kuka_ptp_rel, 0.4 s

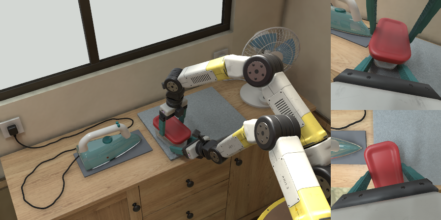R joints 37 46 21 75 -32 53 25, 681 -450 104, 12 -7 -99, -52 -85 0, 97. L joints -64 72 -20 86 28 -26 -2, 637 -423 38, 74 -46 -50, -53 -85 -1, 76. Camera 292 741 1266, 25 -72 -65, -95 -30 -4

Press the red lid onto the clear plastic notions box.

R: PTP_REL {A1 -0.23, A2 0.87, A3 -0.24, A4 -0.86, A5 -0.05, A6 -0.08, A7 -0.12}
R: GRIP(87.0)
L: GRIP(66.8)
